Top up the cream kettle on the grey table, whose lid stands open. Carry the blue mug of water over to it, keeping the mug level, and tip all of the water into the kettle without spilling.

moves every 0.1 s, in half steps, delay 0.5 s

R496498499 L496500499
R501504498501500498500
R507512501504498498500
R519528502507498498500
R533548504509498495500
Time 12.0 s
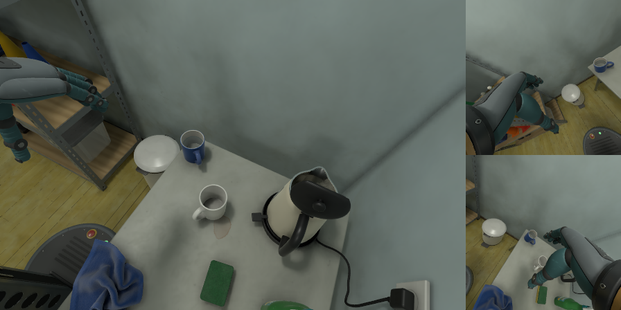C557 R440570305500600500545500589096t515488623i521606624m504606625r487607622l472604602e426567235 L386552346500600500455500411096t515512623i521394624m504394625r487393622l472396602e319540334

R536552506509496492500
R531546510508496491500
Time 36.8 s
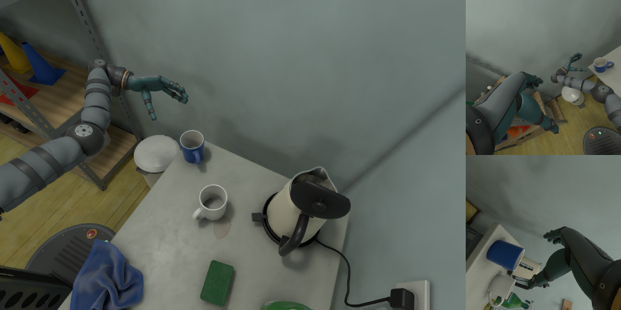C557 R459638382564538433572501569096t515488623i522606624m504606626r488607622l472605602e419617331 L386552346500600500455500411096t515512623i521394624m504394625r487393622l472396602e319540334

hold
hold
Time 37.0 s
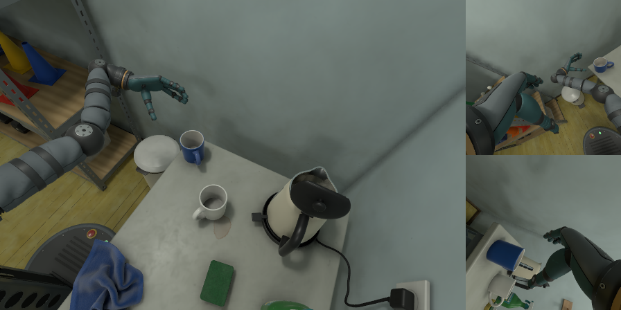C557 R459638382564538433572501569096t515488623i522606624m504606626r488607622l472605602e419617331 L386552346500600500455500411096t515512623i521394624m504394625r487393622l472396602e319540334

hold
hold
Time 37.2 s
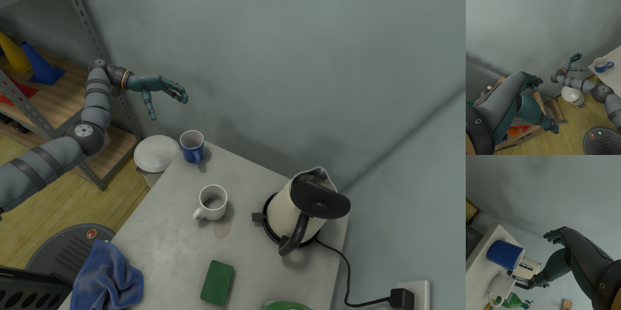C557 R459638382564538433572501569096t515488623i522606624m504606626r488607622l472605602e419617331 L386552346500600500455500411096t515512623i521394624m504394625r487393622l472396602e319540334

done
